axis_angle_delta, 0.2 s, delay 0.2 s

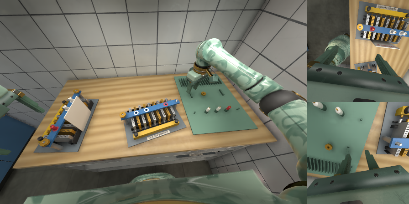R 529 -257 113, 0 0 -100, -48 88 1, 42. L 301 343 248, 1 0 -100, 98 -18 1, 110. Base. Camera 152 -7 516, 61 -6 -79, -10 -100 0

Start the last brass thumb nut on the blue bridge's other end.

right position: 3.4 -10.0 -4.2; rotation: -0.90 -0.43 -0.03 0.4
left position: 0.0 0.0 0.0
base: 0.0 0.0 0.0
